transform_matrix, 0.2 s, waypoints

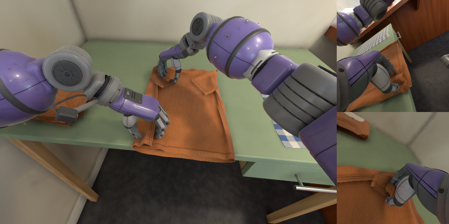R 707 58 824, 4 6 -100, 54 84 7, 44, tips 15 17 124, 21 76 126, 4 76 125, -13 77 122. L 436 82 822, 1 -7 -100, -18 98 -7, 36, tips 14 -21 124, 21 -72 125, 4 -72 125, -13 -73 122. Base. Head 6 46. Camera 208 8 1146, 69 7 -72, 10 -100 0
right matrix: -0.843 0.536 0.036 0.707 0.537 0.841 0.060 0.058 0.002 0.070 -0.998 0.824; gripper: 0.044; thumb: 0.015 0.017 0.124; index: 0.021 0.076 0.126; middle: 0.004 0.076 0.125; ring: -0.013 0.077 0.122
left matrix: -0.985 -0.175 0.006 0.436 -0.175 0.982 -0.072 0.082 0.007 -0.072 -0.997 0.822; gripper: 0.036; thumb: 0.014 -0.021 0.124; index: 0.021 -0.072 0.125; middle: 0.004 -0.072 0.125; ring: -0.013 -0.073 0.122
base: 0.000 0.000 0.000
head: 0.100 0.800

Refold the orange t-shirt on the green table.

right matrix: -0.848 0.529 0.035 0.707 0.530 0.846 0.060 0.058 0.002 0.070 -0.998 0.822; thumb: 0.015 0.018 0.124
left matrix: -0.985 -0.174 0.014 0.436 -0.175 0.983 -0.062 0.081 -0.003 -0.063 -0.998 0.821; thumb: 0.015 -0.021 0.124
base: -0.001 0.000 0.000
head: 0.097 0.800
